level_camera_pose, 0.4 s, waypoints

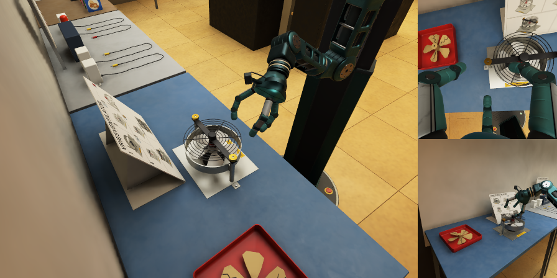R 102 489 519, -44 83 -34, 0 38 92, 89, tips 0 -53 152, 46 27 152, -46 26 152. Base. Camera 717, -3 72 69, 100 4 0
R525622380456583466500538592089t500500500i500500500m500500500 B500500500

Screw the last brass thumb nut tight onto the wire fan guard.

R527621381450578463502544590090
